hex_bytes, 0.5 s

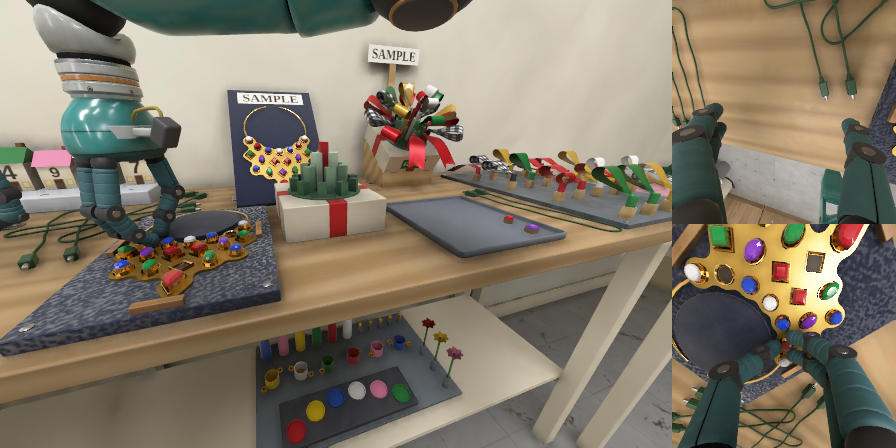R -234 122 275, -1 100 0, -29 0 -96, 4, tips 0 -11 145, 12 10 146, -12 10 147. L -407 60 214, -25 97 -7, 92 26 29, 126, tips 0 75 146, 12 -74 147, -12 -74 147. Base. Head -16 23. Camera 1010, 0 38 92, 100 0 0

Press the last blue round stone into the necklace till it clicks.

800800800800800800E6F8007AE80D800847806800845807800800800800800800000800800800800800800800800800800800800800800
